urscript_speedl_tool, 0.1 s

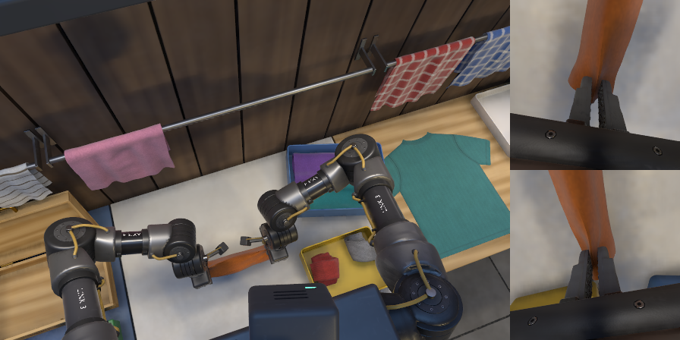R 49 1165 266, -10 99 2, -31 -5 95, 9. L -146 1164 202, 7 99 8, 31 6 -95, 10. Camera 1284, 0 91 42, 100 0 0

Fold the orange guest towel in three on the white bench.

speedl(in_tool([-0.008, -0.013, 0.082, -0.13, -0.03, -0.01]), a=5) # right
rq_move(245) # right
speedl(in_tool([-0.003, 0.011, 0.080, 0.10, 0.01, 0.00]), a=5) # left
rq_move(243) # left
